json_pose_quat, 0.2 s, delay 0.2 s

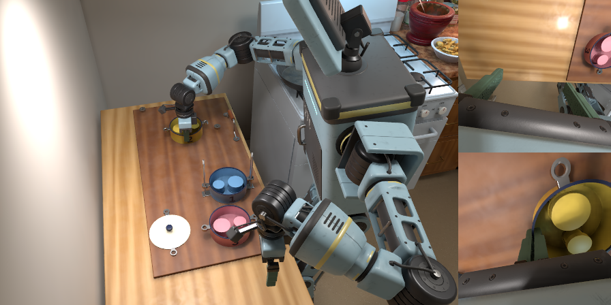R 497 -274 46, 0 0 -100, 5 -100 0, 2. L 277 420 266, -1 0 -100, 0 -100 0, 110. Base. Camera 402 922 1097, -5 -72 -69, -100 6 0
{"right": {"position": [0.497, -0.274, 0.046], "rotation": [0.001, -1.000, -0.024, -0.001], "gripper": 0.002}, "left": {"position": [0.277, 0.420, 0.266], "rotation": [0.001, -1.000, 0.002, 0.005], "gripper": 0.110}, "base": [0.000, 0.000, 0.000]}

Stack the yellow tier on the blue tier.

{"right": {"position": [0.498, -0.273, 0.121], "rotation": [0.002, -1.000, -0.024, -0.001], "gripper": 0.000}}
